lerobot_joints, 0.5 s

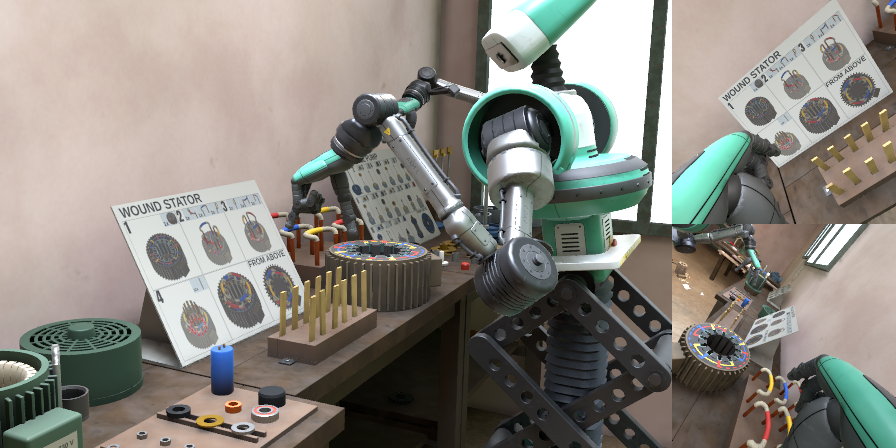R joints 93 70 -68 80 136 -85 -66, 509 -310 1064, 5 29 -96, 16 94 30, 72, tips 15 -12 123, 15 106 124, 6 44 75, -10 40 66, -21 39 60. L joints -16 43 65 136 73 -102 1, 314 445 996, 0 0 -100, -100 0 0, 72, tips 15 12 123, 15 -106 124, 6 -44 75, -10 -40 66, -21 -39 60. Torso joints 218. Base. Camera -332 1619 1250, 46 -87 -18, -88 -47 1
{"right_j1.pos": 93.5, "right_j2.pos": 70.3, "right_j3.pos": -68.4, "right_j4.pos": 80.0, "right_j5.pos": 135.7, "right_j6.pos": -85.0, "right_j7.pos": -66.2, "right_grip.pos": 75, "right_thumb_x.pos": 15.1, "right_thumb_y.pos": -12.3, "right_thumb_z.pos": 123.0, "right_index_x.pos": 15.3, "right_index_y.pos": 105.6, "right_index_z.pos": 123.8, "right_middle_x.pos": 6.0, "right_middle_y.pos": 43.9, "right_middle_z.pos": 74.6, "right_ring_x.pos": -9.7, "right_ring_y.pos": 40.1, "right_ring_z.pos": 66.2, "right_little_x.pos": -21.4, "right_little_y.pos": 39.1, "right_little_z.pos": 59.8, "left_j1.pos": -15.6, "left_j2.pos": 42.9, "left_j3.pos": 65.3, "left_j4.pos": 135.8, "left_j5.pos": 72.5, "left_j6.pos": -101.5, "left_j7.pos": 1.4, "left_grip.pos": 75, "left_thumb_x.pos": 15.1, "left_thumb_y.pos": 12.3, "left_thumb_z.pos": 123.0, "left_index_x.pos": 15.3, "left_index_y.pos": -105.6, "left_index_z.pos": 123.7, "left_middle_x.pos": 6.0, "left_middle_y.pos": -43.8, "left_middle_z.pos": 74.6, "left_ring_x.pos": -9.7, "left_ring_y.pos": -40.3, "left_ring_z.pos": 66.3, "left_little_x.pos": -21.4, "left_little_y.pos": -39.2, "left_little_z.pos": 59.8, "t1.pos": 217.6, "forward.pos": 0.0, "left.pos": 0.0, "turn_left.pos": 0.0}

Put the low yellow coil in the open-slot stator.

{"right_j1.pos": 93.2, "right_j2.pos": 70.2, "right_j3.pos": -68.5, "right_j4.pos": 79.9, "right_j5.pos": 135.6, "right_j6.pos": -84.8, "right_j7.pos": -66.5, "right_grip.pos": 63, "right_thumb_x.pos": 15.1, "right_thumb_y.pos": -4.3, "right_thumb_z.pos": 125.0, "right_index_x.pos": 15.3, "right_index_y.pos": 97.6, "right_index_z.pos": 125.8, "right_middle_x.pos": 5.8, "right_middle_y.pos": 43.3, "right_middle_z.pos": 75.1, "right_ring_x.pos": -9.8, "right_ring_y.pos": 40.3, "right_ring_z.pos": 66.5, "right_little_x.pos": -21.3, "right_little_y.pos": 39.6, "right_little_z.pos": 60.7, "left_j1.pos": -8.7, "left_j2.pos": 40.2, "left_j3.pos": 61.5, "left_j4.pos": 136.0, "left_j5.pos": 68.6, "left_j6.pos": -106.1, "left_j7.pos": -0.1, "left_grip.pos": 63, "left_thumb_x.pos": 15.1, "left_thumb_y.pos": 4.3, "left_thumb_z.pos": 125.0, "left_index_x.pos": 15.3, "left_index_y.pos": -97.6, "left_index_z.pos": 125.8, "left_middle_x.pos": 5.9, "left_middle_y.pos": -43.3, "left_middle_z.pos": 75.1, "left_ring_x.pos": -9.7, "left_ring_y.pos": -40.5, "left_ring_z.pos": 66.4, "left_little_x.pos": -21.3, "left_little_y.pos": -39.6, "left_little_z.pos": 60.6, "t1.pos": 219.4, "forward.pos": 0.0, "left.pos": 0.0, "turn_left.pos": 0.0}
